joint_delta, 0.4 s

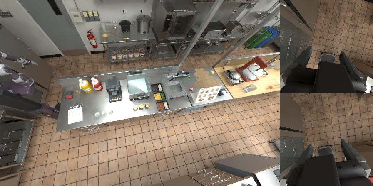R joints -4 -5 22 130 -10 8 14, 398 -170 353, 41 1 -91, 0 -100 -1, 94. L joints -5 3 10 137 -17 6 21, 398 168 354, 41 0 -91, 0 -100 0, 94. Torso joints 945. Base. Camera -950 -1442 1540, 41 -16 -90, -24 -97 6

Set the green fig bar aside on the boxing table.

R499497501502497500503500 L500497500503500499499500 B577493484
